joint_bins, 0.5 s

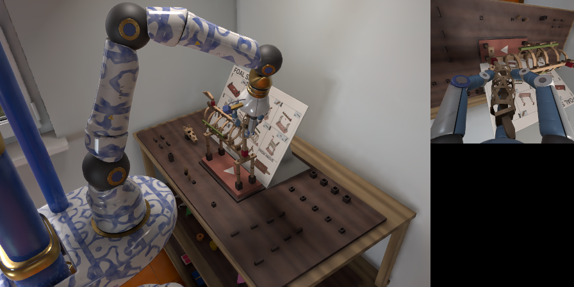R joints -4 17 -30 103 30 71 -89, 473 -61 283, 6 35 -93, 60 73 31, 33, tips 0 -23 146, 22 12 146, -21 12 146. Torso joints 509. Base. Camera -118 -703 833, 48 66 -57, 78 -62 -6

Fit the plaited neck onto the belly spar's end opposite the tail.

129 131 129 132 130 122 124 31 128 132 126 124 126 125 131 125 125 128 128 128 128
